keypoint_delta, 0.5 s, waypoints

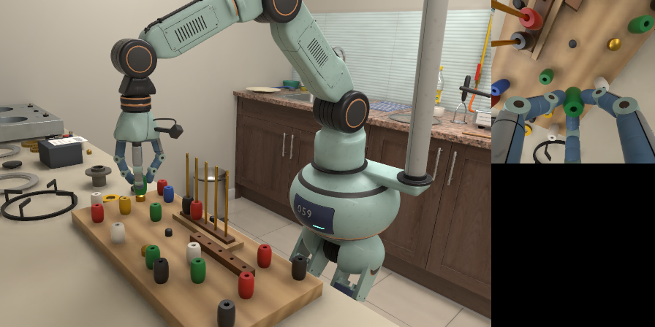R -216 298 772, 0 100 0, -74 0 -67, 22, tips 0 -19 146, 17 9 147, -16 9 146. Base. Camera 450, 1 31 95, 100 -4 0

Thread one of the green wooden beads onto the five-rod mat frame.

R639413501491499491513500511t500510496i485492493m514495493 B500500500
